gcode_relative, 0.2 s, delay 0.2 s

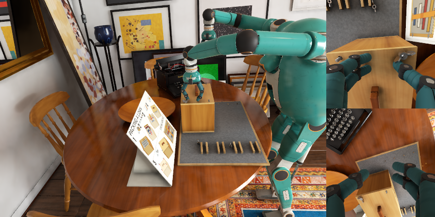R 440 -291 336, 0 -1 -100, -96 27 0, 40, tips 0 -29 145, 12 28 146, -12 28 147. L 553 115 212, -3 0 -100, 99 -15 -3, 37, tips 0 30 147, 12 -24 147, -12 -24 147. Base. Camera 567 1274 736, 12 -89 -44, -99 -8 -9

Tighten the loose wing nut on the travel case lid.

T1 G91 G1 X0.0 Y0.0 Z0.0 A0.0 B0.0 C0.0 S40.3
T2 G91 G1 X12.0 Y12.4 Z-0.8 A-0.1 B-0.1 C-2.4 S30.8
T2 M100 (thumb) 0.0 -1.0 0.2
